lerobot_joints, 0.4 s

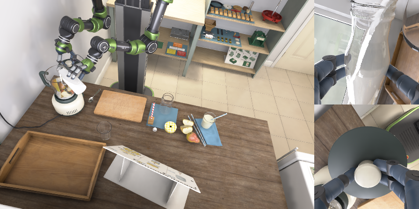R joints 10 -20 138 -13 -80 -162, 366 -296 183, 0 0 -100, -86 50 0, 23, tips 0 -21 144, 12 18 146, -12 20 145. L joints -42 9 105 -13 -68 32, 606 -138 308, 96 -27 -5, -11 -19 -98, 52, tips 0 34 145, 12 -35 146, -12 -36 147. Torso joints 666. Base. Camera 1220 289 1010, -63 0 -78, -15 98 12
{"right_j1.pos": 9.8, "right_j2.pos": -20.3, "right_j3.pos": 137.7, "right_j4.pos": -13.2, "right_j5.pos": -79.5, "right_j6.pos": -161.7, "right_grip.pos": 18, "right_thumb_x.pos": 0.0, "right_thumb_y.pos": -20.9, "right_thumb_z.pos": 144.4, "right_index_x.pos": 11.5, "right_index_y.pos": 18.5, "right_index_z.pos": 145.7, "right_middle_x.pos": -11.5, "right_middle_y.pos": 20.0, "right_middle_z.pos": 145.4, "left_j1.pos": -41.9, "left_j2.pos": 9.4, "left_j3.pos": 104.8, "left_j4.pos": -12.6, "left_j5.pos": -67.6, "left_j6.pos": 32.3, "left_grip.pos": 41, "left_thumb_x.pos": 0.0, "left_thumb_y.pos": 33.5, "left_thumb_z.pos": 144.6, "left_index_x.pos": 11.5, "left_index_y.pos": -34.6, "left_index_z.pos": 146.2, "left_middle_x.pos": -11.5, "left_middle_y.pos": -35.7, "left_middle_z.pos": 146.5, "t1.pos": 665.9, "forward.pos": 0.0, "left.pos": 0.0, "turn_left.pos": 0.0}

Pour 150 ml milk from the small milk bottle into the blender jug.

{"right_j1.pos": 9.8, "right_j2.pos": -20.3, "right_j3.pos": 137.7, "right_j4.pos": -13.2, "right_j5.pos": -79.5, "right_j6.pos": -161.7, "right_grip.pos": 6, "right_thumb_x.pos": 0.0, "right_thumb_y.pos": 10.9, "right_thumb_z.pos": 128.4, "right_index_x.pos": 11.5, "right_index_y.pos": -5.7, "right_index_z.pos": 135.6, "right_middle_x.pos": -11.5, "right_middle_y.pos": -7.3, "right_middle_z.pos": 133.2, "left_j1.pos": -42.7, "left_j2.pos": 9.5, "left_j3.pos": 104.7, "left_j4.pos": -15.6, "left_j5.pos": -68.2, "left_j6.pos": 32.2, "left_grip.pos": 29, "left_thumb_x.pos": 0.0, "left_thumb_y.pos": 6.3, "left_thumb_z.pos": 136.7, "left_index_x.pos": 11.5, "left_index_y.pos": -12.1, "left_index_z.pos": 141.2, "left_middle_x.pos": -11.5, "left_middle_y.pos": -13.2, "left_middle_z.pos": 141.5, "t1.pos": 666.0, "forward.pos": 0.0, "left.pos": 0.0, "turn_left.pos": 0.0}
